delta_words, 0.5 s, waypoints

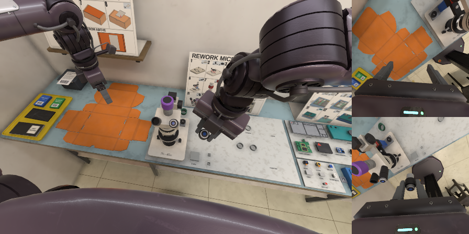R 82 360 196, -19 98 4, 79 17 -59, 28. L -278 407 400, 0 100 0, 57 0 -82, 92. Base. Camera 671, 0 82 57, 100 0 0

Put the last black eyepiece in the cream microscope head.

R left 151 up 7 away 42 tipaway 7 ccw 13 tipright 6 close 11 L left 1 tipaway 0 B500500500
